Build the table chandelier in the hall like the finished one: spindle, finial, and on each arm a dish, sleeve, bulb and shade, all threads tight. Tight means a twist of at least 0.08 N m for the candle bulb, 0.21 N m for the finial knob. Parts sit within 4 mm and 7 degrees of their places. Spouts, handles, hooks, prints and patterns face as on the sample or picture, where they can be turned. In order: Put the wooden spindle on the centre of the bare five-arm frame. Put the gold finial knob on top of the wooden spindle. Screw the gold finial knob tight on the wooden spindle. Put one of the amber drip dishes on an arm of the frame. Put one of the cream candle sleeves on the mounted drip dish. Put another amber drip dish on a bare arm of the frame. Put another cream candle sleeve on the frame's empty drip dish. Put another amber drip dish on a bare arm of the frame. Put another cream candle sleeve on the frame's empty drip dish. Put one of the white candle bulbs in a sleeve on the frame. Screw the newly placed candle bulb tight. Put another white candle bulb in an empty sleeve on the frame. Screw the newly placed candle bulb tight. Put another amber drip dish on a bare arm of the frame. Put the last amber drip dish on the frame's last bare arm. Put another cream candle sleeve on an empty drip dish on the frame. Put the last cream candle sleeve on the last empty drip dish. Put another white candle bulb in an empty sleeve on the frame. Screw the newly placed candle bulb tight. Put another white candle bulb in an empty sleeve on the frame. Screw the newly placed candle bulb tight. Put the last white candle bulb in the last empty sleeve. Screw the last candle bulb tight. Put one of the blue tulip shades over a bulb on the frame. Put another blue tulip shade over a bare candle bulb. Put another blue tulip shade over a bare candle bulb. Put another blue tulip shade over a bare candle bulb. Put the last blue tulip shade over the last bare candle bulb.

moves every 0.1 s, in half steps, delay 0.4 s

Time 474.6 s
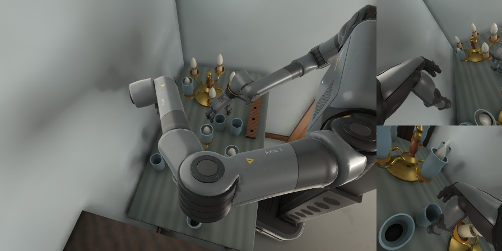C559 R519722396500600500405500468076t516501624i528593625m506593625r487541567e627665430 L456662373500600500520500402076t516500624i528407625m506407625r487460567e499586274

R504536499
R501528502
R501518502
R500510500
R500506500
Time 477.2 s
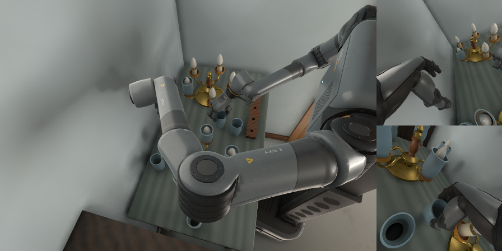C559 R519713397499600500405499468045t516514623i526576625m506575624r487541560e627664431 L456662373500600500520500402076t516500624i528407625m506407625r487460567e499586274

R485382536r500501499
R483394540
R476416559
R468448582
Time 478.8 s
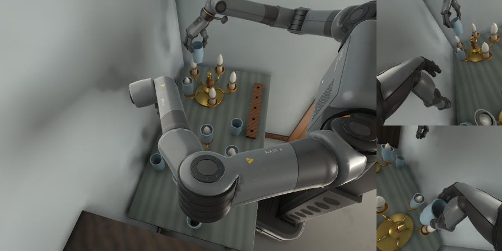C559 R491668468500600499405500468045t516514623i526576625m506575624r486542557e598636452 L456662373500600500520500402076t516500624i528407625m506407625r487460567e499586274

R499518504
R500512500
hold
hold
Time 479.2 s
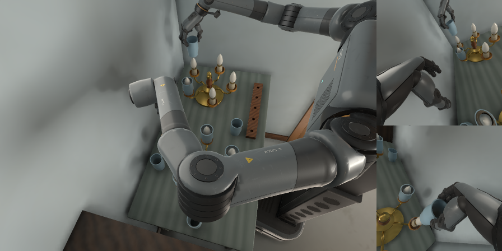C559 R488673476500600500405500468045t516514623i526576625m506575624r486542557e591633451 L456662373500600500520500402076t516500624i528407625m506407625r487460567e499586274

hold
R500520500498500501500
R500542500496500499500
R500558500
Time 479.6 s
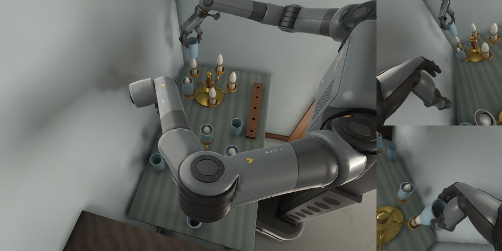C559 R488674476500600500405500468045t516514623i526576625m506575624r486542557e591634451 L456662373500600500520500402076t516500624i528407625m506407625r487460567e499586274

R500564500
R500568500
R500564500
R500558500
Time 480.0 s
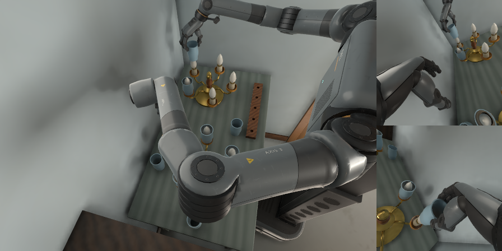C559 R488684476500600498405500468045t516514623i526576625m506575624r486542557e589636449 L456662373500600500520500402076t516500624i528407625m506407625r487460567e499586274

R502550499
R500534500
R500520500
R500510500
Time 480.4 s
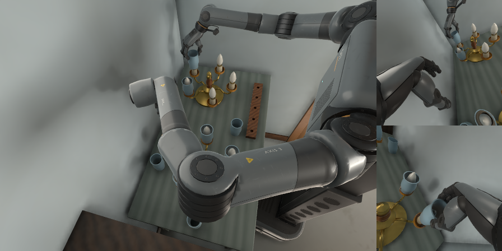C559 R488697476500600498405500468045t516514623i526576625m506575624r486542557e587639445 L456662373500600500520500402076t516500624i528407625m506407625r487460567e499586274

R502506499
hold
hold
hold
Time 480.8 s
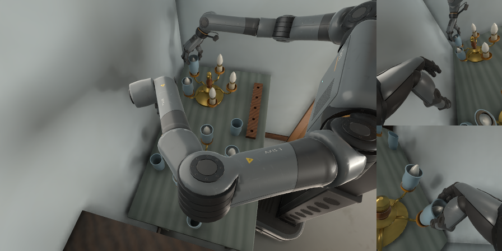C559 R488703476500600498405500468045t516514623i526576625m506575624r486542557e585640444 L456662373500600500520500402076t516500624i528407625m506407625r487460567e499586274

R500500500498500501500
R499502498
R499504498
R500506500
R500508500t503517498m500493499
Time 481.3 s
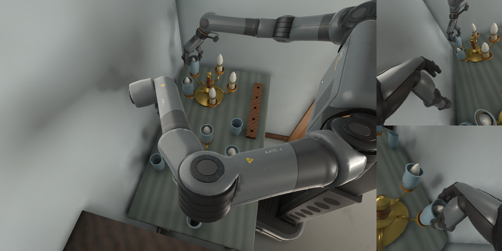C559 R488703476500600497405499468045t516514623i526576625m506575624r486542557e585640444 L456662373500600500520500402076t516500624i528407625m506407625r487460567e499586274

R500512500
R502512499
R502508499
R500504500
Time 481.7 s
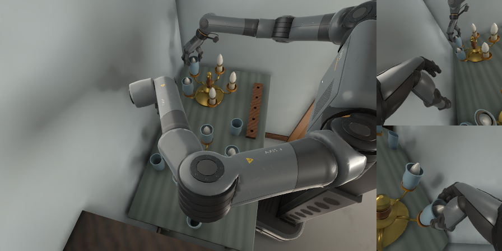C559 R488705476500600497405499468045t517514623i526576625m506575625r486542557e584640443 L456662373500600500520500402076t516500624i528407625m506407625r487460567e499586274

R500500500
hold
hold
Rt500513499i500493499m500494499
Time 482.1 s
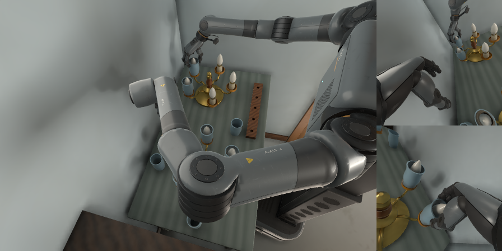C559 R488707476500600497405499468045t517514623i526576625m506575625r486542557e583640442 L456662373500600500520500402076t516500624i528407625m506407625r487460567e499586274

Rt500504500i500497500m500498500
Rt500499500i500501500m500501500
Ri500501500m500501500
Rt500499500i500502500m500502500
Rt500498500i500502500m500502500
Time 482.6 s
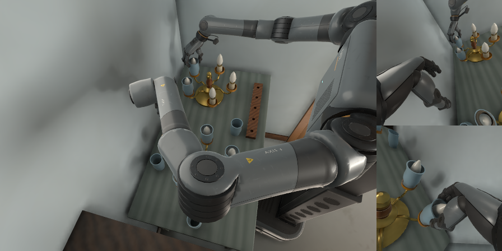C559 R488707476500600497405499468045t517514624i526576625m506575625r486542557e583640442 L456662373500600500520500402076t516500624i528407625m506407625r487460567e499586274

Rt500495500i501507500m500507500r500499502
Rt500490500i501511500m500512500r500499505
Rt500489500i501513499m500514499r500499505
Rt500493500r500499506
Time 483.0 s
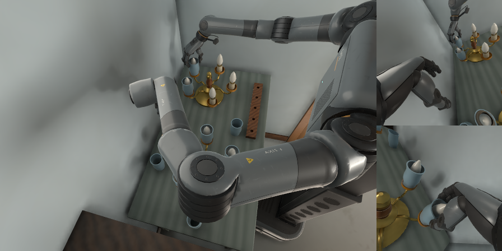C559 R488707476500600497405499468051t517511624i526579625m506578625r486542557e584640442 L456662373500600500520500402076t516500624i528407625m506407625r487460567e499586274

Ri500504500r500499505
Ri500501500m500501500
R500496500r500500502
R500472500
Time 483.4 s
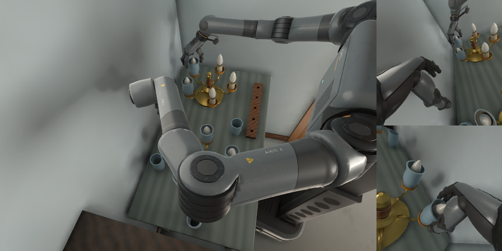C559 R488707476500600497405499468076t517500624i528593624m506593625r487541564e584640442 L456662373500600500520500402076t516500624i528407625m506407625r487460567e499586274

R501448498
R509434487500498500500
R517434472500496500500
R533454442500492500500
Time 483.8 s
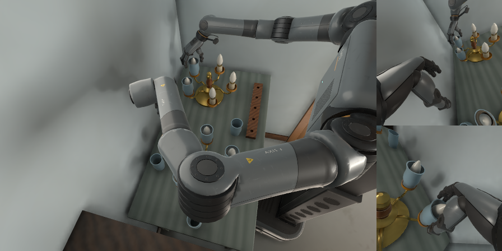C559 R488702476500600497405499468077t517500624i528593625m506593625r487540566e585640443 L456662373500600500520500402076t516500624i528407625m506407625r487460567e499586274

R550476413500488500500
R561488395500486500500
R567492387499484498500
R566492383499484498500e579518498
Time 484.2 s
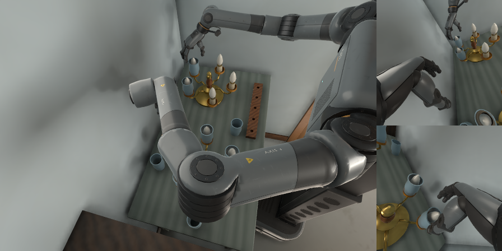C559 R493691467500600498407499464077t517500624i528593625m506593625r487540566e595642447 L456662373500600500520500402076t516500624i528407625m506407625r487460567e499586274

R566494383500484500500
R566496385500484500500
R566502385499484498500
R564520390499486498500
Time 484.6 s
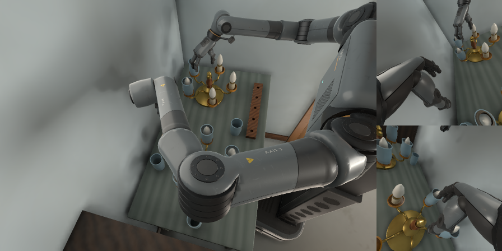C559 R508688442500600499411500454077t517500624i528593625m506593625r487540566e614649447 L456661373500600500520500402076t516500624i528407625m506407625r487460567e499586274

R559542395498486499500
R555566403498486499500
R552580412500488500500
R550588415500488500500
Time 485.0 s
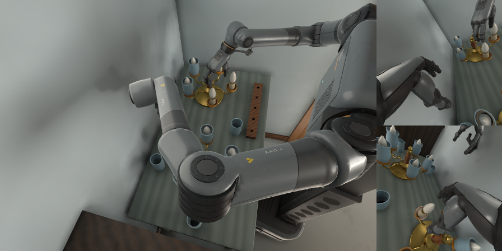C559 R521689421500600500416500446077t517500624i528593625m506593625r487540566e627652445 L456662373500600500520500402076t516500624i528407625m506407625r487460567e499586274

R548586415500488500500
R541578432500490500500
R530564452500494500500
R519548472500496500500
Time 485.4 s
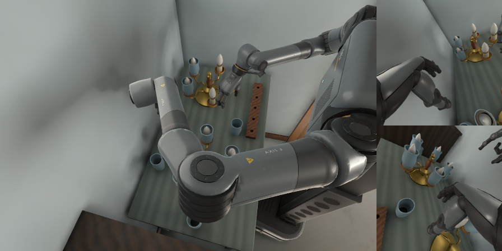C559 R532706401500600500422500438077t517500624i528593625m506593625r487540566e636658437 L456662373500600500520500402076t516500624i528407625m506407625r487460567e499586274

R509530487
R503516497
R499508498
hold
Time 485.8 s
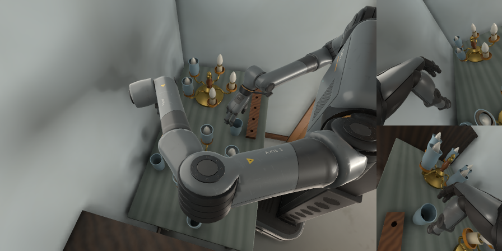C559 R539721389500600500425500434077t517500624i528593625m506593625r487540566e640661431 L456661373500600500520500402076t516500624i528407625m506407625r487460567e499586274

hold
hold
hold
hold
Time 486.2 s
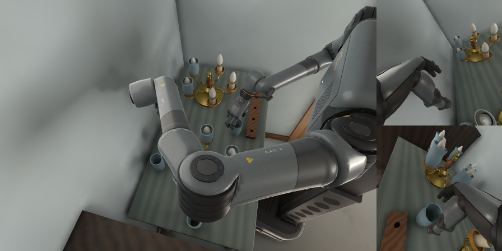C559 R539722389500600500425500434077t517500624i528593625m506593625r487540566e640662430 L456662373500600500520500402076t516500624i528407625m506407625r487460567e499586274

R501500502
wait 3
R502516501
R502532501
R502534499
R502528499e500508487
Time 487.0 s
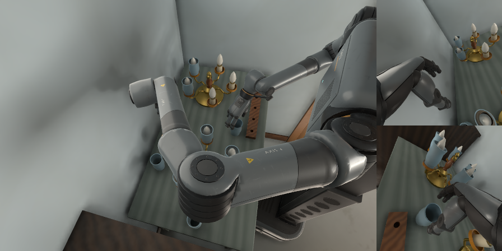C559 R539722389500600500425500434077t517500624i528593625m506593625r487540566e640662430 L456662373500600500520500402076t516500624i528407625m506407625r487460567e499586274

R500518500
R501510502
R500504500
hold
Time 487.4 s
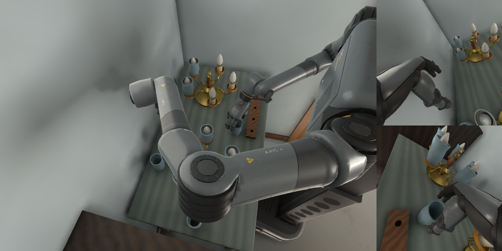C559 R540728389500600500425500434077t517500624i528593625m506593625r487540566e640663428 L456662373500600500520500402076t516500624i528407625m506407625r487460567e499586274

hold
hold
Rt500505500i499494500m500495500
Rt500511500i499488500m500489500
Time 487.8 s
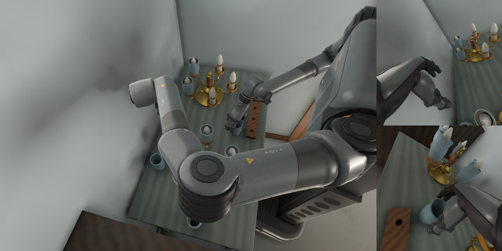C559 R540730389500600500425500434077t517500624i528593625m506593625r487540566e640663428 L456662373500600500520500402076t516500624i528407625m506407625r487460567e499586274

Rt500511500i499488500m500488500
Rt500511500i499488500m500488500
Rt500510500i499490500m500489500
Rt500509500i500495500m500495500
Rt500501500i500499500m500499500
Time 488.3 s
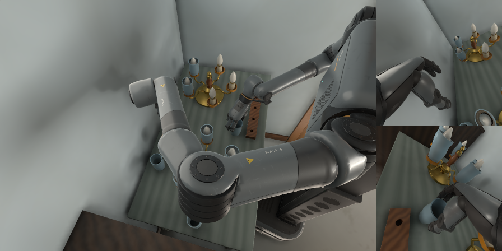C559 R540730389500600500425500434058t517509624i527582625m506583625r487540566e640663428 L456662373500600500520500402076t516500624i528407625m506407625r487460567e499586274

Rt501507499i500497499m500497498r500500499
Rt501513498i500493499m500494498r500500497
Rt501515498i499493499m500493498
R501486502t501516498i499490499m500491498r500500497
R500462506500502500500t501516498r500500497
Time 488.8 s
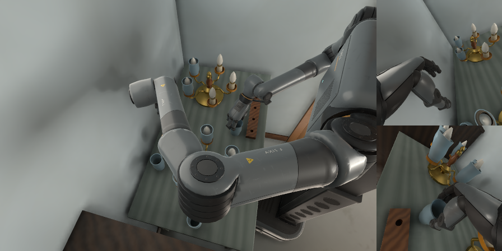C559 R540730389500600500425500434048t517513624i526577625m506577625r487540566e640663428 L456662373500600500520500402076t516500624i528407625m506407625r487460567e499586274

R497436524500508500500r500500497
R492414550500514500500r500500497
R489402568500516500500
R487400577500518500500r500501497
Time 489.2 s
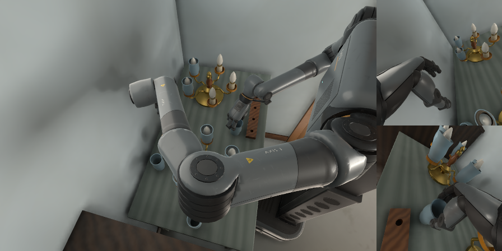C559 R540727390500600500425500434046t517514624i526576625m506576624r487540562e641662429 L456662373500600500520500402076t516500624i528407625m506407625r487460567e499586274

R486402579500520500500e506472529
R487402579500522500500
R487402577500520500500r500501499
R486400579500520500500
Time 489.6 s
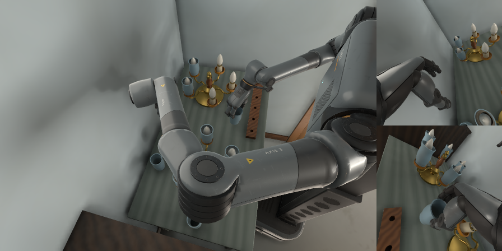C559 R537707403500600500418500443046t517514624i526576625m506576624r487541559e643656436 L456662373500600500520500402076t516500624i528407625m506407625r487460567e499586274

R486404581500520500500
R487414585500522500500
R484432594502524499500
R482458609502528499500
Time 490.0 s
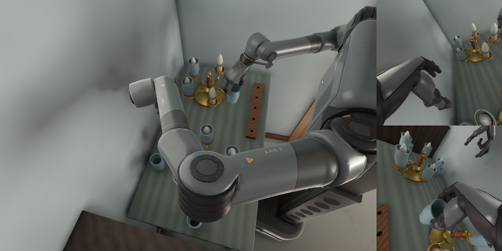C559 R534685421500600500410500457046t517514624i526576625m506576624r487542557e643649443 L456662373500600500520500402076t516500624i528407625m506407625r487460567e499586274

R481476620500532500500
R480484625500532500500
R481490622500530500500
R482492618502530501500
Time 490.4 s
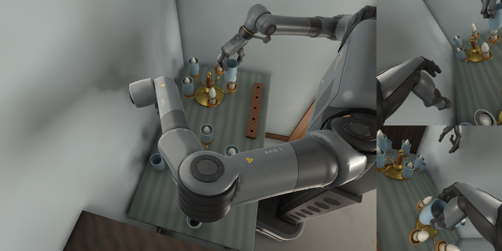C559 R531670442500600500403500475046t517514624i526576625m506576624r486542557e640644448 L456662373500600500520500402076t516500624i528407625m506407625r487460567e499586274

R485500598502526501500
R489516568502518499500
R494526537502510499500
R499526517
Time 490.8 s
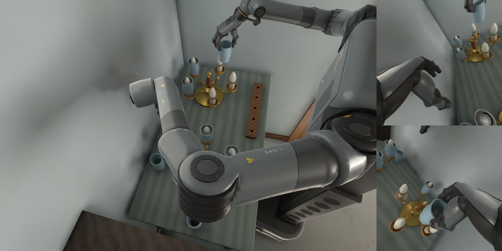C559 R527668466500600499400500495046t517514624i526576625m506576624r486542557e635641451 L456662373500600500520500402076t516500624i528407625m506407625r487460567e499586274

R499518504
R500510500
hold
R500502500
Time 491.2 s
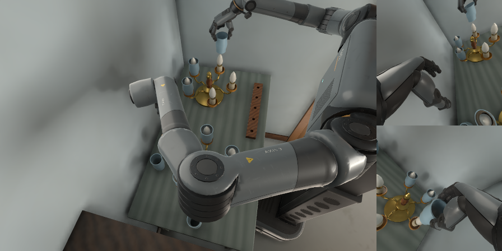C559 R525671479500600500400501507046t517514624i526576625m506576624r486542557e632641452 L456662373500600500520500402076t516500624i528407625m506407625r487460567e499586274

hold
R501500498500502500500
R501498498
hold
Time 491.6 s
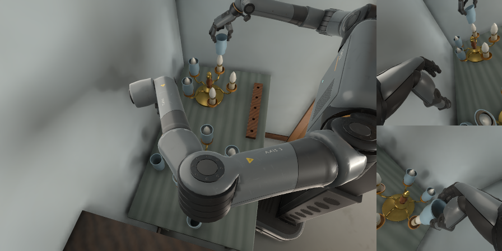C559 R525674479500600500400500507046t517514624i526576625m506576624r486542557e632642451 L456662373500600500520500402076t516500624i528407625m506407625r487460567e499586274

R500510500498500501500
R499528502496500499500
R498548501496500499500
R498560501
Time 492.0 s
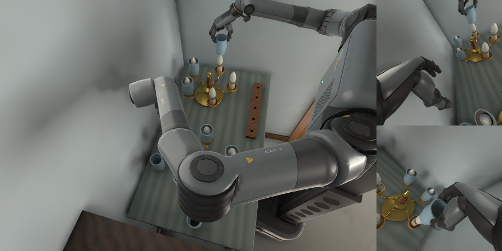C559 R525674479500600500400500508046t517514624i526576625m506576624r486542557e632642451 L456662373500600500520500402076t516500624i528407625m506407625r487460567e499586274

R502568499
R502568499
R502564499
R500554500
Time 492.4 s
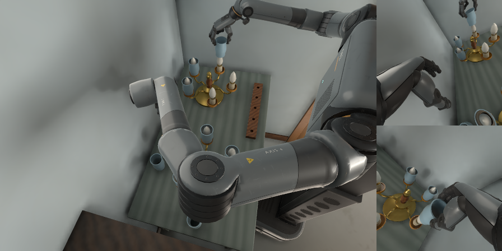C559 R524682479501600497400501508046t517514624i526576625m506576624r486542557e631645450 L456662373500600500520500402076t516500624i528407625m506407625r487460567e499586274

R499542498
R500528500
R500516500
R502508499
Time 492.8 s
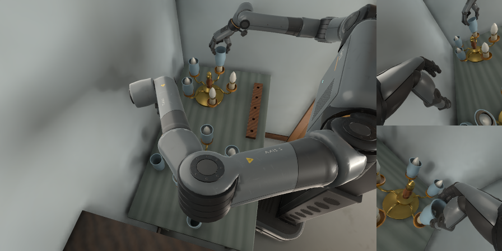C559 R525696479501600497400501508046t517514624i526576625m506576624r486542557e631649447 L456662373500600500520500402076t516500624i528407625m506407625r487460567e499586274

hold
R500500500
hold
hold
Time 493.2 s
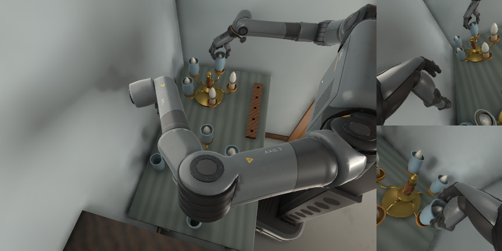C559 R524702479501600497400501508046t517514624i526576625m506576624r486542557e630650446 L456662373500600500520500402076t516500624i528407625m506407625r487460567e499586274

hold
R500500500
R500504500498500501500
R499514498
R500520500
R500518500
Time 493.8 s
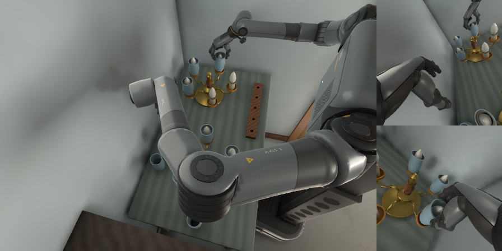C559 R524702480500600497400501508046t517514624i526576625m506576624r486542557e630650446 L456662373500600500520500402076t516500624i528407625m506407625r487460567e499586274

R500510500
R500504500
hold
hold
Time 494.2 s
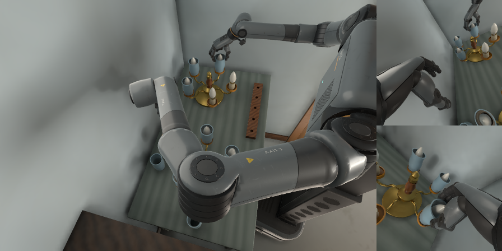C559 R524706479500600497400501508046t517514624i526576625m506576624r486542557e629651445 L456662373500600500520500402076t516500624i528407625m506407625r487460567e499586274

hold
hold
R501500498
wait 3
R500502500t501508499i500495499m500496499
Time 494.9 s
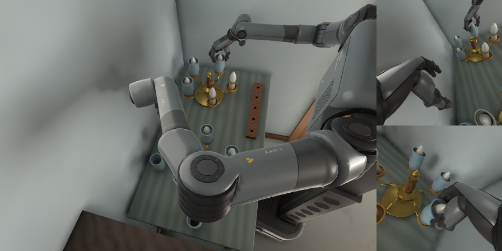C559 R524706479500600497400501508046t517514624i526576625m506576624r486542557e629651445 L456662373500600500520500402076t516500624i528407625m506407625r487460567e499586274

Rt500499500i500499500m500499500
Ri500501500m500501500
Rt500499500i500502500m500502500
Rt500499500i500503500m500503500
Rt500498500i500503500m500503500
Rt500493500i501509500m500509500r500499504
Rt500488500i501514500m500513500r500499505
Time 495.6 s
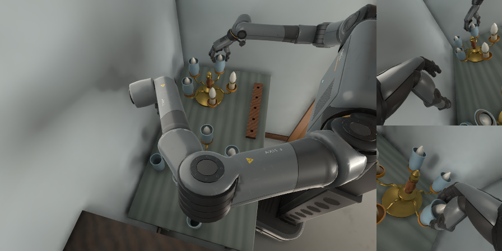C559 R524707479500600497400501508050t516511624i526578625m506578624r486542557e629652445 L456662373500600500520500402076t516500624i528407625m506407625r487460567e499586274

Rt500491500m500511500r500499505
Rr500499505
Rr500499505
Rm500501500
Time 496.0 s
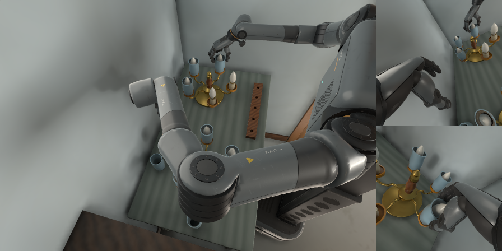C559 R524707479500600497400501508066t516505624i527587625m506587625r487541560e629652445 L456662373500600500520500402076t516500624i528407625m506407625r487460567e499586274

R500486500 L503504489500508500500
R500464500 L508514471500520500500
R506442498 L515526446500536500500
R515424494500498500500 L523538422500552500500
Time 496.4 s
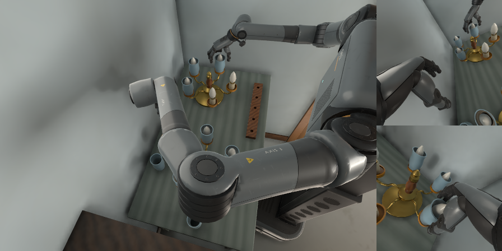C559 R524706479500600497400501508076t516500624i528593625m506593624r487540566e629652445 L456662373500600500519500402076t516500624i528407625m506407625r487460567e499586274

R535426486e539482505 L527544407500564500500
R564446477502496499500 L528546402500568500500
R592472473502494499500 L528546404500568500500
R608492469500494500500 L531548406499568498500e508520483
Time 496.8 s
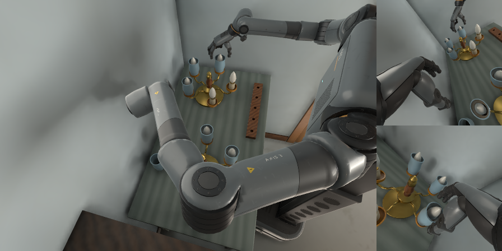C559 R526695479500600497400500508077t516500624i528593625m506593624r487540566e632648447 L459667362500600499494499400076t516500624i528407625m506407625r487460567e500591267

R615504466500494500500 L530548404498568499500
R615508465500494500500 L528546402498568501500
R615508465502494499500 L527548400498568501500
R614506463501494498500e588480424 L527550400498568499500
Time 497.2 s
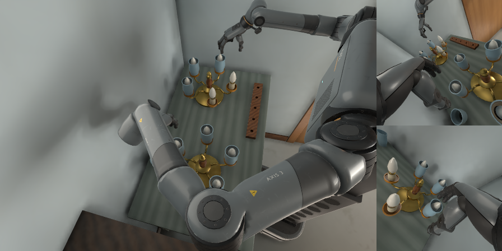C559 R544687473500600498400500504077t516500624i528593625m506593624r487540566e651644443 L466677341500600500445500416076t516500624i528407625m506407625r487460567e503597261

R601506468499494498500e573480429 L528552402498568499500
R577506478 L528554402498568501500
R554506486500498500500 L528560402498568501500e508508485
R533504492 L528568404498568501500e509512487
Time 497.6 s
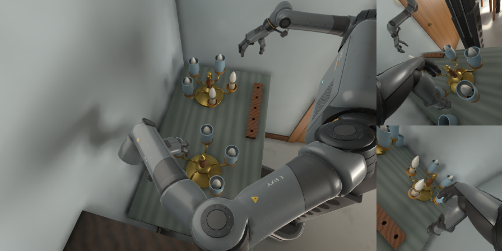C559 R572688465500600500400500499077t516500624i528593625m506593624r487540566e673640429 L473689318500600500408500460076t516500624i528407625m506407625r487460567e504601258

R517502495 L526576405498568501500e507518490
R508500498 L526582403498566501500
R504500499 L524578418498558501500
L519566438498544501500
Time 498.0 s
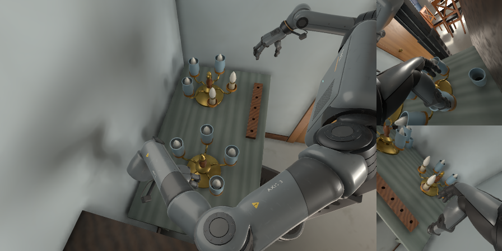C559 R582689462499600500400499498077t516500624i528593625m506593624r487540566e682636419 L479700299500600501400500504076t516500624i528407625m506407625r487460567e506603254

L512550463498528501500
L507534481499514502500
L502520493
L501510496500502500500
